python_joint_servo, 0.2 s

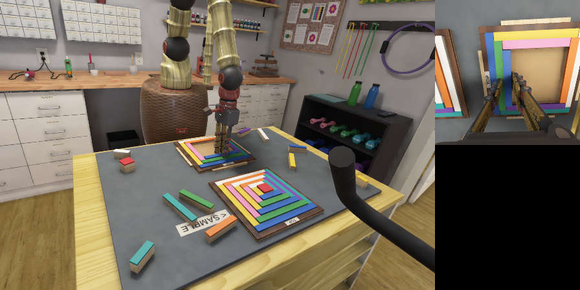R joints -11 15 42 95 0 27 -89, 525 93 913, 0 0 -100, -99 -17 0, 27. Torso joints 309. Base. Camera 1253 -233 1322, -83 34 -44, 34 94 9
arm.servo_j([-0.186, 0.267, 0.741, 1.654, -0.006, 0.473, -1.550])
arm.gripper.move(0.027)
torso.move(0.309)
base.move(0.000, 0.000, 0.000)

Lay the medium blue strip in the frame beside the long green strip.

arm.servo_j([-0.185, 0.263, 0.739, 1.656, -0.007, 0.477, -1.551])
arm.gripper.move(0.035)
